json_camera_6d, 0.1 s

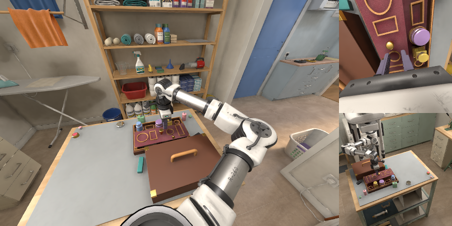R -29 64 632, -1 78 63, -26 -61 75, 31. Base. Camera 568, 0 -78 -62
{"arm": {"position": [-0.029, 0.064, 0.632], "rotation": [-0.964, 0.158, -0.212, -0.264, -0.606, 0.750], "gripper": 0.031}, "base": [0.000, 0.000, 0.000]}

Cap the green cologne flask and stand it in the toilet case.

{"arm": {"position": [0.008, 0.032, 0.657], "rotation": [-0.964, 0.160, -0.213, -0.267, -0.606, 0.749], "gripper": 0.031}, "base": [0.000, 0.000, 0.000]}
